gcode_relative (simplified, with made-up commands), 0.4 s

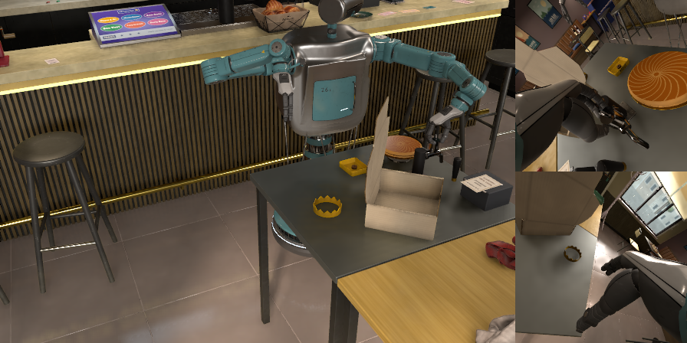R 427 -330 270, 0 0 -100, 97 -26 0, 96, tips 15 -12 123, 21 106 124, 4 106 125. L 616 193 143, 1 -1 -100, 5 100 -1, 21, tips 7 -30 122, 25 -70 126, 5 -63 124. Base. Camera 1996 -938 997, -83 26 -50, 31 95 -3

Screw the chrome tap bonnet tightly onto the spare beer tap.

T2 G91 G1 X0.3 Y-0.1 Z5.8 A-0.1 B0.2 C1.0 S41.8
T2 M100 (thumb) 3.2 10.1 0.5
T2 M100 (index) -1.3 -8.2 -0.7
T2 M100 (middle) 0.4 -12.3 0.3
M100 (base) -0.2 0.1 0.0
